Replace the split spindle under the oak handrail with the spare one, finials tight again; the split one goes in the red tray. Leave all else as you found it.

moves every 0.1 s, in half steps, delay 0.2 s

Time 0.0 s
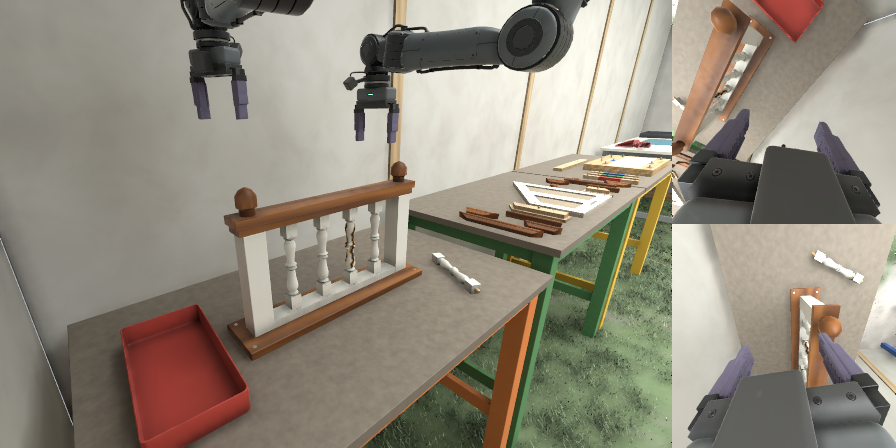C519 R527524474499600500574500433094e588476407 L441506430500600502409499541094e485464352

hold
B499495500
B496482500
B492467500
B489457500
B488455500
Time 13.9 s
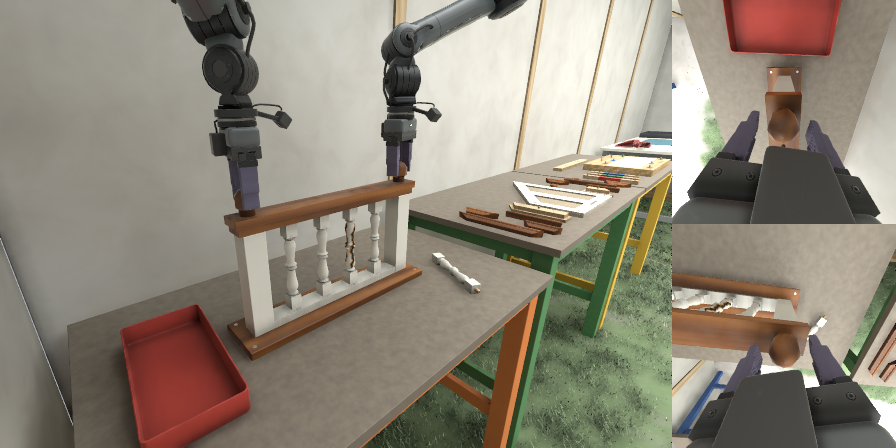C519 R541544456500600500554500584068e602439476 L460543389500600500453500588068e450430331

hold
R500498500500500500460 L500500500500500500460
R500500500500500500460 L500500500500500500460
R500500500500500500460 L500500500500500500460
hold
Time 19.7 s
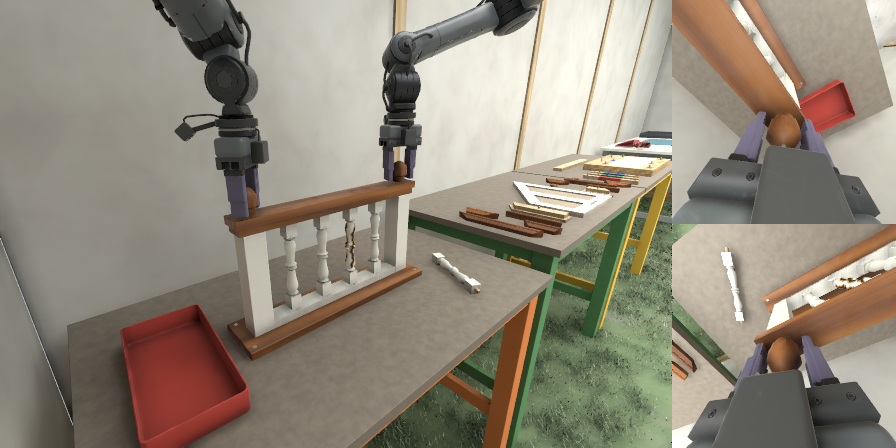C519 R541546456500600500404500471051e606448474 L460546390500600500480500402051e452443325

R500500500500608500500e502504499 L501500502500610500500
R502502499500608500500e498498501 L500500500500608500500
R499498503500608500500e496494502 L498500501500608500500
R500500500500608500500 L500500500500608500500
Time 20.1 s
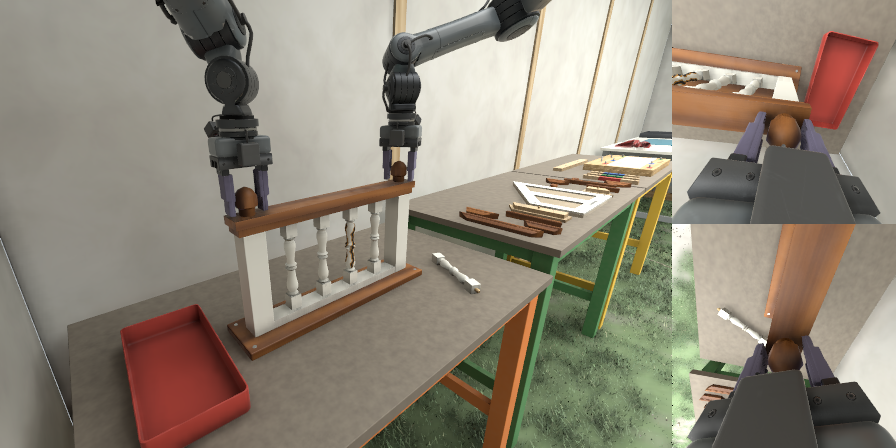C519 R541546456500600500413500550051e607451473 L460546389500600500414500449051e451440327

R500500500500608500500e500500500 L500500500500608500500e495478512
R502500499499610498500 L499500498500608500500
R498498501500608500500e496494502 L501498502499608498500
R501502497500608500500 L502500499499610498500
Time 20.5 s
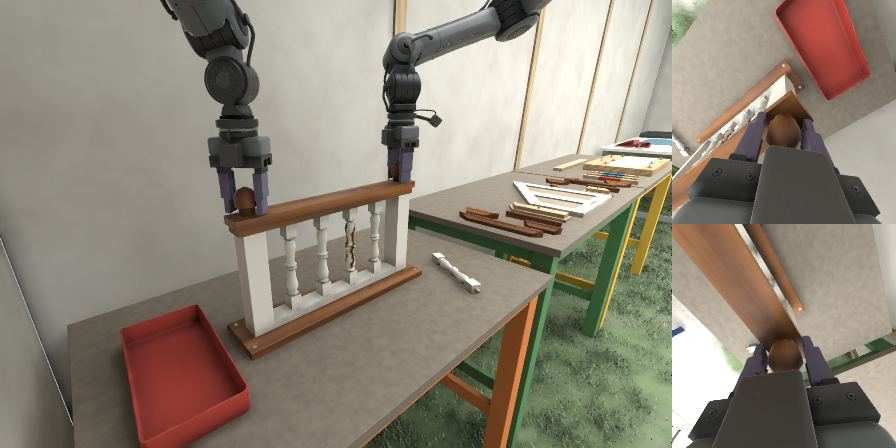C519 R541546456500600500478500597051e607451473 L460546389499600500404499528051e450436329

R500500500500602500460e499494503 L500500500500602500460
R502500499498564501460 L499500498500562500460
R498498501500522500460 L498500501500522500460
L500500500
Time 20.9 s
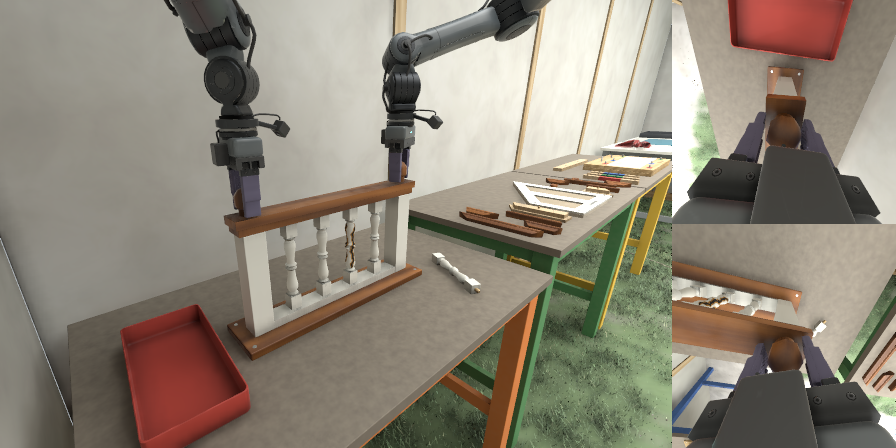C519 R541546456500600500551500586051e607451473 L460546389500600500449500586051e450432331

hold
R500500500500500500460 L500500500500498500490
R499500498500492500490 L500500500500492500490
R499500498500454500490e496484505 L500500500500454500490
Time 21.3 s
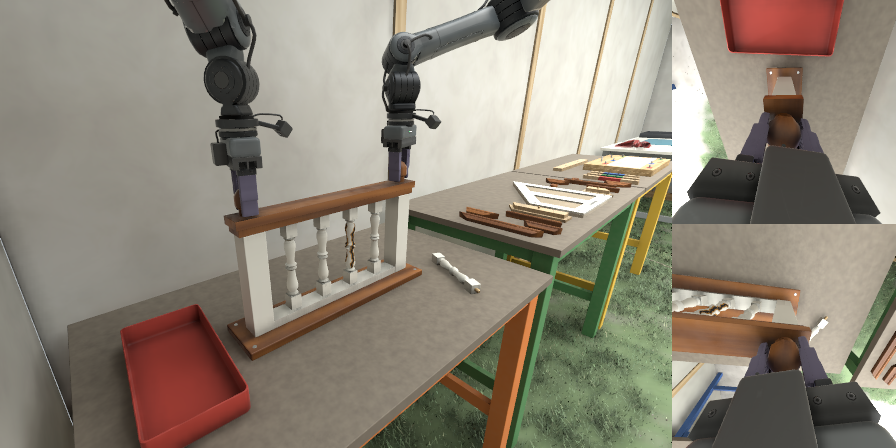C519 R541546456500600500555500584041e607450473 L460546389500600500453500588041e450432332

R499500498498412501490 L500500500500412500500
R499500498498394501500 L500500500500394500500
R499500498500392500500e488474507 L500500500500392500500
R499500498500392500500 L500500500501392502500
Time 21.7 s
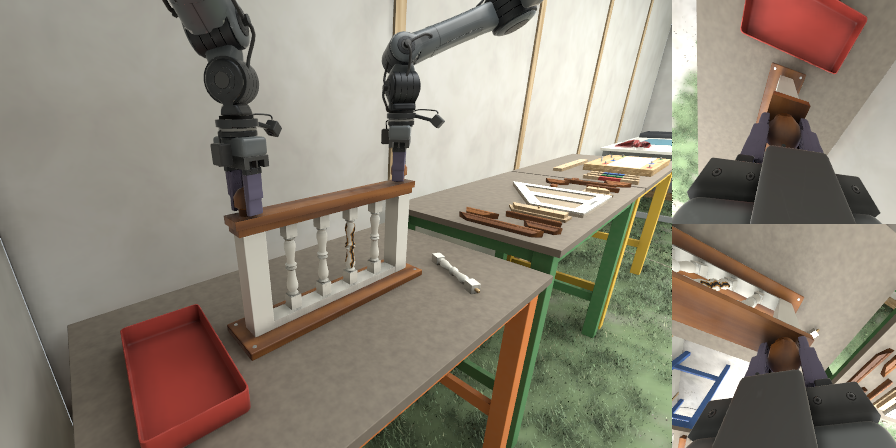C519 R541546456500600500513500599041e606448474 L460546389500600500419500559041e450434330

R499500498500390500500 L500500500501392502500e503514492
R499500498500390500500 L500500500501392502500
R499500498500392500500e484470504 L500500500501390502500
R499500498500392500500 L500498500501390502500
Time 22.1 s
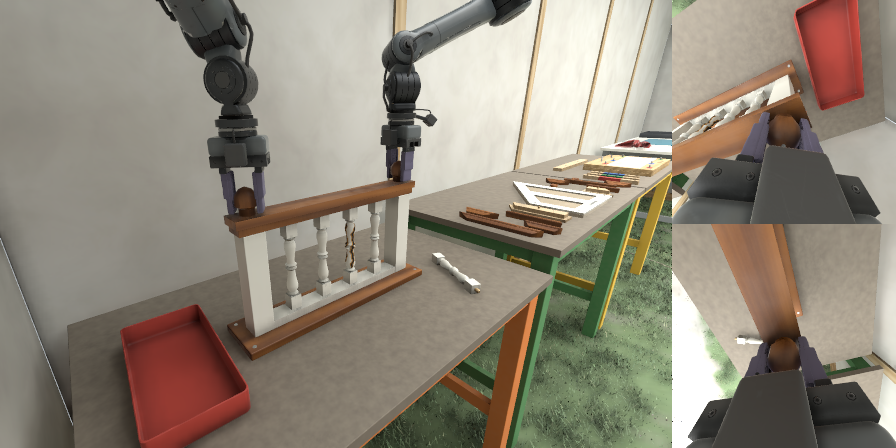C519 R541546456500600500436500577041e603442475 L460546389500600500402500482041e451437328

R499500498500392500500 L500498500499392503500
R499500498500392500500 L500498500499392503500
R499500498500390500500e479466500 L500498500499392503500e504510498
R499500498500390500500 L500498500498390501500
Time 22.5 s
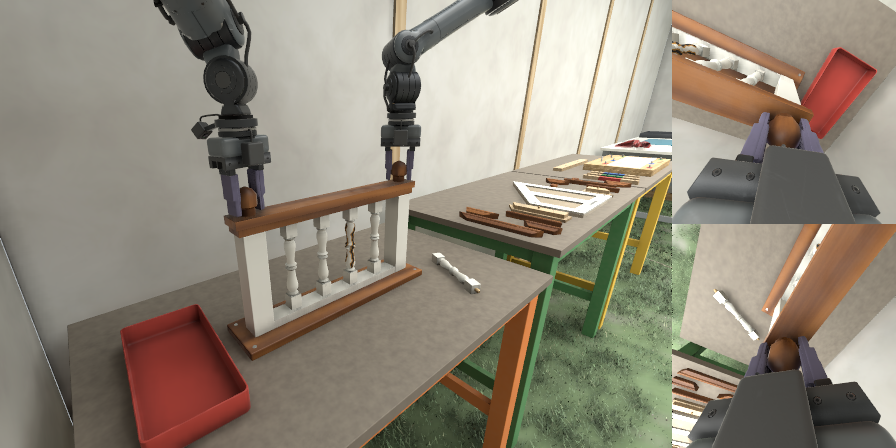C519 R541546456500600500400500506041e600436476 L460546389500600500447500415041e451441325

R499500498500392500500 L500498500498392501500
R499500498500392500500e490484498 L500498500498392501500
R499500498500392500500e500498500 L500498500500390500500
R500498500500390500500e500498500 L500498500500390500500
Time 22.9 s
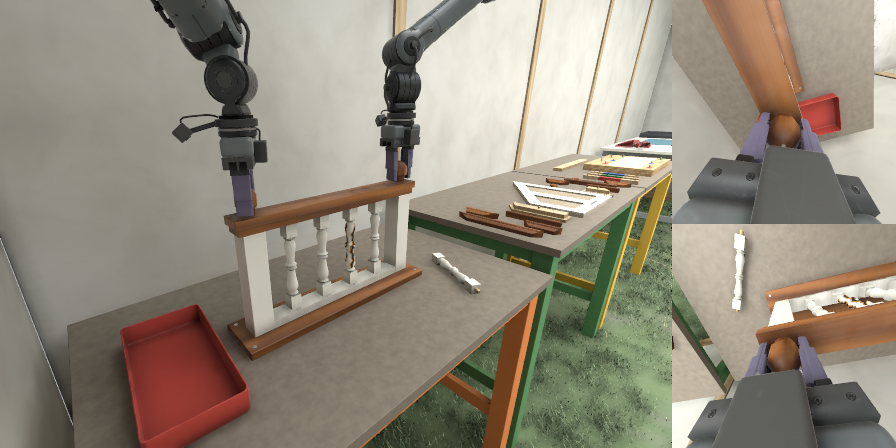C519 R541546456500600500428500431041e595430475 L460546389500600500526500403041e452445324

R500498500500390500500e500500500 L500498500500392500500
R500498500500392500500e500500500 L500498500500392500500
R500498500500392500500e500500500 L500498500500390500500
R500498500500392500500e500500500 L500498500500390500500
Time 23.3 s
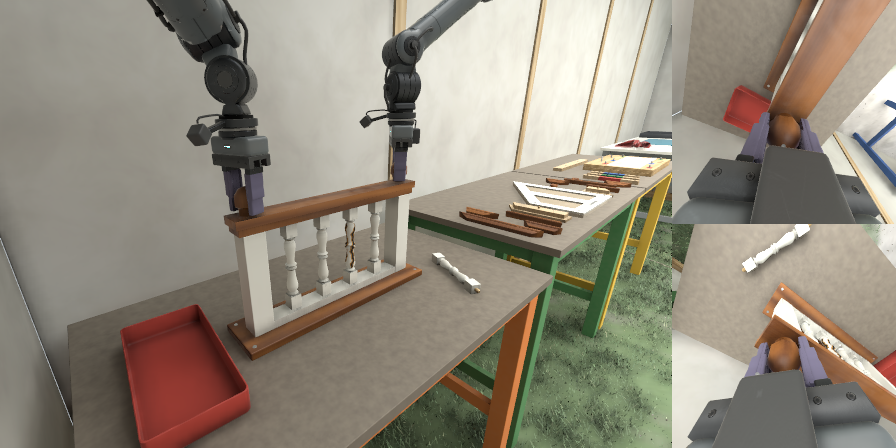C519 R541546456500600500502500400041e595429475 L460546389500600500589500454041e454448322

R500498500500390500500e498492501 L500498500500392500500
R500498500500390500500e500500500 L500498500500392500500
R500498500500400500510 L500498500500398500510e503504501
R500498500500438500500 L500498500500436500500
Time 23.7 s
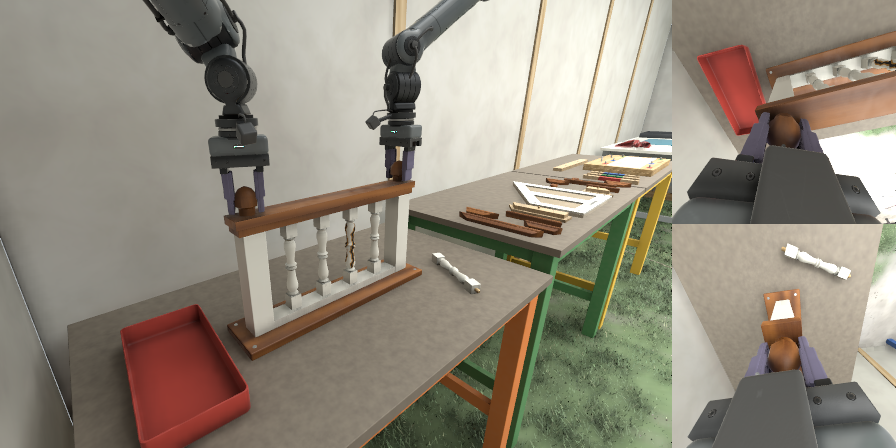C519 R541546456500600500575500434041e595429475 L460546389500600500594500534041e455451321

R500498500500478500500
hold
hold
R500500500 L500500500
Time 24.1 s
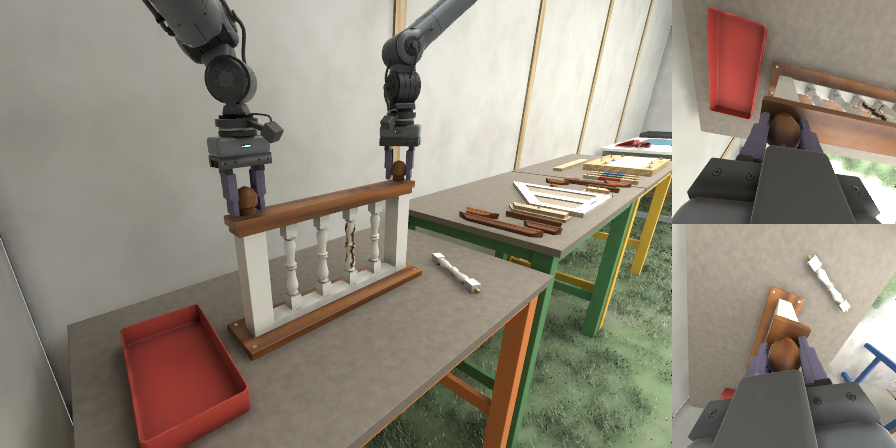C519 R541546456500600500594500467046e594427475 L460546389500600500575500567046e455452321

L500502500
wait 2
R500500500500546500500 L500500500500544500500
R500500500500592500500 L500500500500590500500
R500500500500608500500 L500500500500608500500
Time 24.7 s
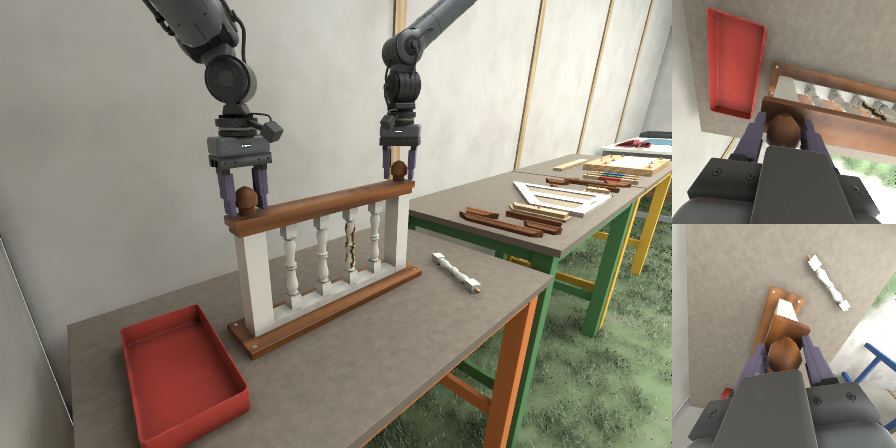C519 R541546456500600500593500463051e594427475 L460546390500600500577500563051e455452321

R500500500500608500500 L500500500500608500500e491480509
R501500502500608500500 L500498500500608500500
R500500500500608500500 L500498500500610500500
R500500500500608500500 L500500500500610500500
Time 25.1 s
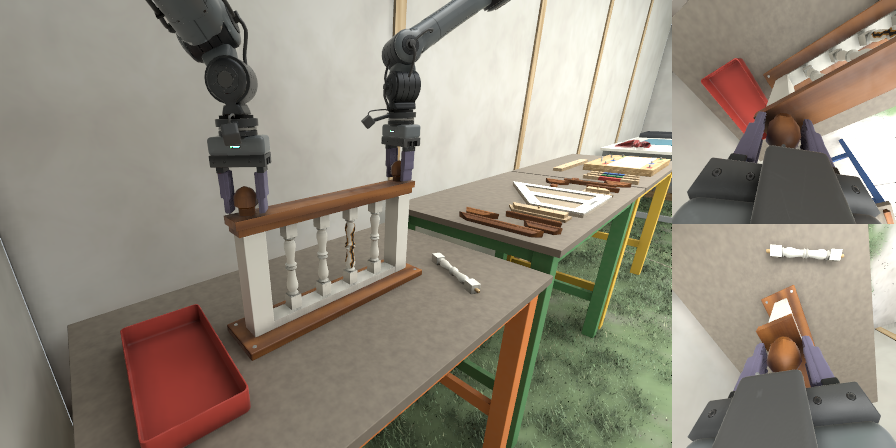C519 R541546456500600500537500407051e599434476 L460546390500600500599500488051e454449322

R500502500500608500500 L500500500500608500500
R500500500500608500500 L500500500500608500500
R500500500500608500500e509522495 L500500500500608500500e494480510
R500500500500608500500 L500500500500608500500
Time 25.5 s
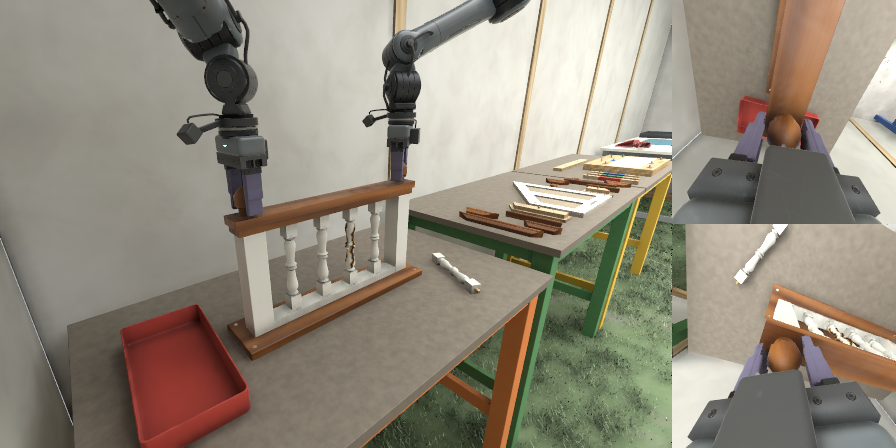C519 R541546456500600500457500410051e603441475 L460546390500600500558500419051e453446323

R498500501500608500500 L498500501500610500500
R502500499499608498500 L502500499500608500500
R500500500499610498500 L501498502500608500500
R498500501500610500500 L500500500500608500500
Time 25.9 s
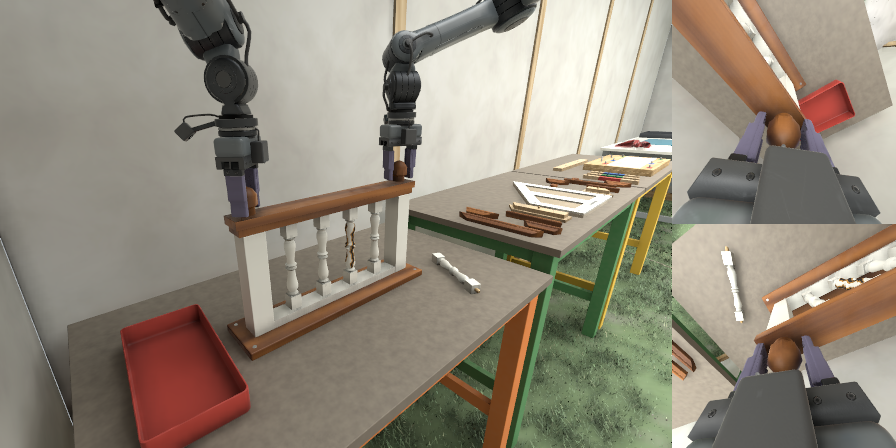C519 R541546456500600500405500470051e606446474 L460546389500600500480500402051e452442325

R500500500500608500500e504508498 L500500500500610500500e495478512
R502500499500608500500e498498501 L500500500500610500500
R500500500502608499500e499502498 L498498501500608500500
R500500500500608500500e497500499 L499500498500608500500
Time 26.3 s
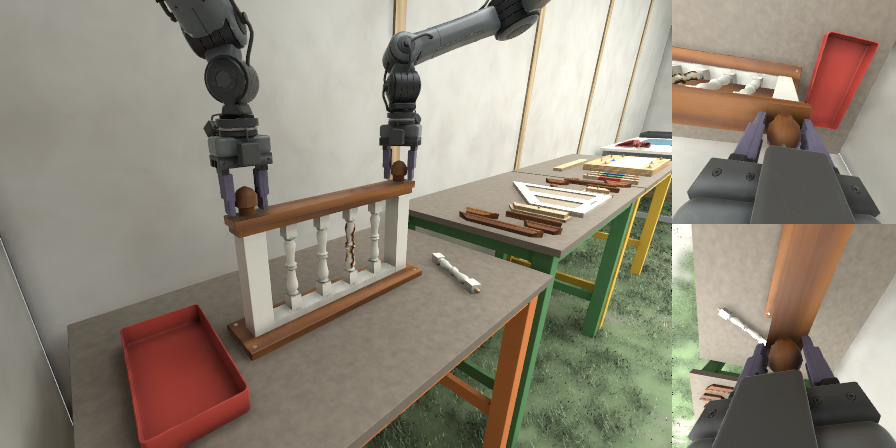C519 R541546456500600500413500550051e607450473 L460546389500600500414500448051e451439327

R499500498500608500500e500500500 L500500500500608500500
R500500500500610500500e498498501 L500500500500608500500
R500500500500610500500e500500500 L500500500500608500500
R500500500500608500500e498498501 L500500500497608499500
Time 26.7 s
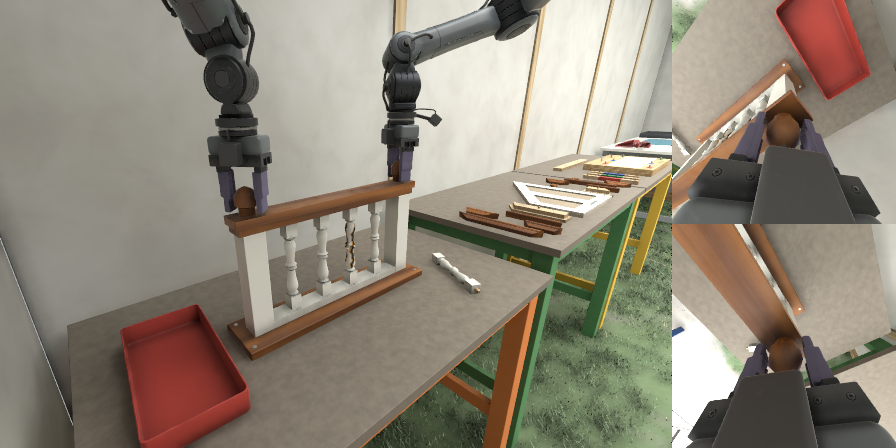C519 R541546456500600500478500598051e607450473 L460546390500600500404500528051e450434329

R500500500498600501460 L501500502498602501460
R498500501498562501460 L500500500500564500460
R502500499499522498460 L501500497499522498460
hold
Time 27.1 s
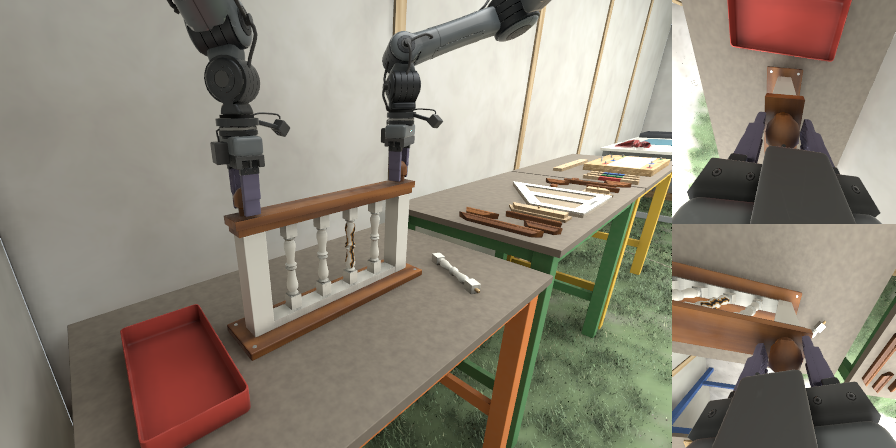C519 R541546456499600500551500586051e607451473 L460546390499600500449500586051e450430333

R500498500500500500490 L500500500500500500460
R498498501500500500490 L500500500500500500490
R498498501500492500490 L500500500500492500490
R498498501500454500500 L500500500500454500490
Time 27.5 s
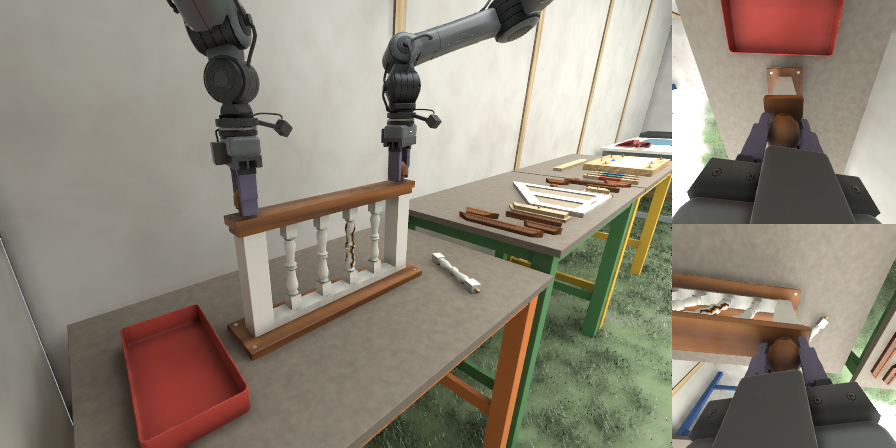C519 R541546456500600500554500584041e608452473 L460546389500600499453500588041e450430333

R498498501500414500500e490476507 L500500500501412502500
R497498499500396500500 L500500500501394502500
R497498499501392502500 L500500500501392502500
R499498498501390502500e488472507 L500500500501392502500
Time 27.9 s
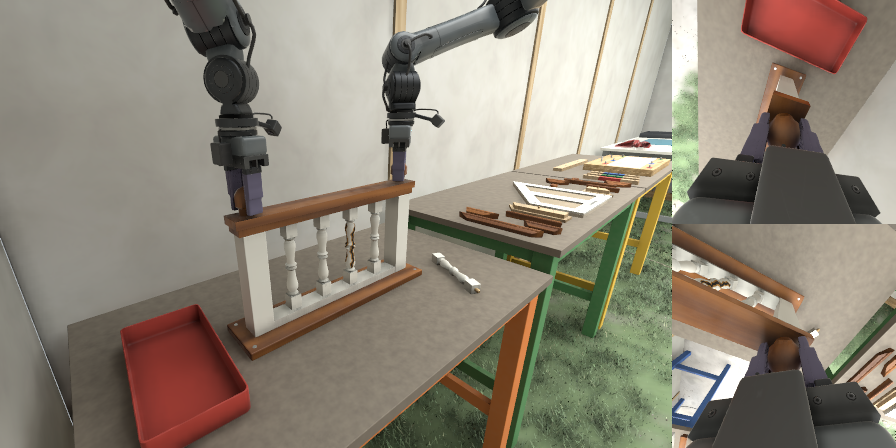C519 R541546456500600500514500599041e607449473 L460546389500600499420500559041e450432331

R499498498500390500500 L500498500501392502500
R499498498500390500500 L500498500501392502500
R499498498500392500500 L500498500501390502500
R499498498498392501500e485470506 L500498500499390503500e503512494
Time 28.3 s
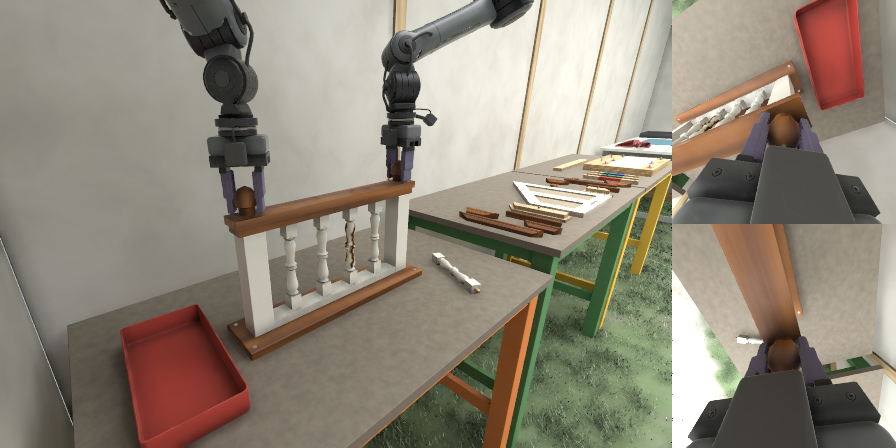C519 R541546456500600500437500577041e604443475 L460546389500600500402500482041e450436328

R499498498498390501500 L500498500499392503500
R499498498500390500500 L500498500499392503500
R499498498500392500500 L500498500499390503500
R499498498498392501500e482468500 L500498500498390501500
